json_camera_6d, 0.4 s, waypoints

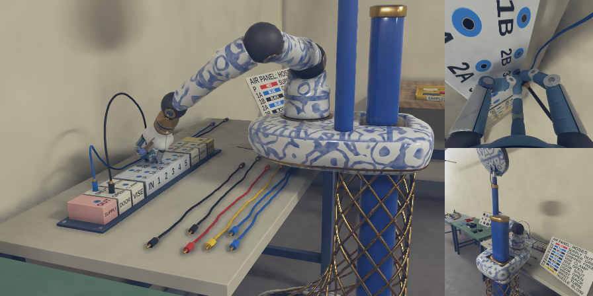R -230 25 1589, -39 57 73, -47 -80 37, 1, tips 0 -2 140, 11 4 144, -11 3 145. Base. Camera 530, -3 -96 -27
{"arm": {"position": [-0.230, 0.025, 1.589], "rotation": [-0.793, 0.194, -0.577, -0.468, -0.801, 0.374], "gripper": 0.001, "thumb": [0.000, -0.002, 0.140], "index": [0.011, 0.004, 0.144], "middle": [-0.011, 0.003, 0.145]}, "base": [0.000, 0.000, 0.000]}

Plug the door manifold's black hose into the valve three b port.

{"arm": {"position": [-0.229, 0.036, 1.591], "rotation": [-0.792, 0.200, -0.577, -0.493, -0.766, 0.412], "gripper": 0.019, "thumb": [0.000, 0.010, 0.131], "index": [-0.018, -0.011, 0.120], "middle": [0.019, -0.011, 0.120]}, "base": [0.000, 0.000, 0.000]}
